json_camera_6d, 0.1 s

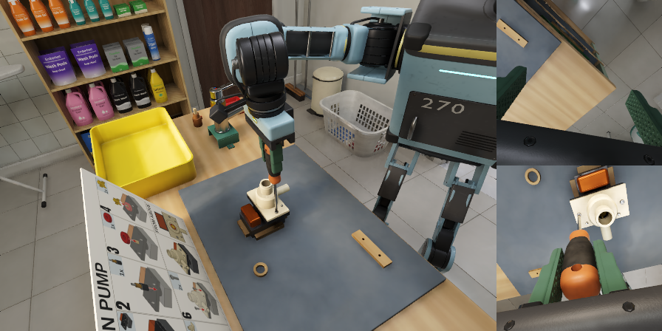R 48 -9 583, 13 74 66, -40 -57 72, 32. L 451 -32 379, 8 75 66, 84 30 -45, 110. Base. Camera 620, -8 -75 -66
{"right": {"position": [0.048, -0.009, 0.583], "rotation": [-0.907, 0.357, -0.221, -0.400, -0.572, 0.717], "gripper": 0.032}, "left": {"position": [0.451, -0.032, 0.379], "rotation": [0.539, -0.586, 0.605, 0.838, 0.305, -0.452], "gripper": 0.110}, "base": [0.000, 0.000, 0.000]}

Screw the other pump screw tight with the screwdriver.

{"right": {"position": [0.047, -0.009, 0.586], "rotation": [-0.989, 0.054, 0.135, 0.067, -0.654, 0.753], "gripper": 0.022}, "left": {"position": [0.450, -0.032, 0.379], "rotation": [0.539, -0.587, 0.604, 0.838, 0.305, -0.452], "gripper": 0.110}, "base": [0.000, 0.000, 0.000]}
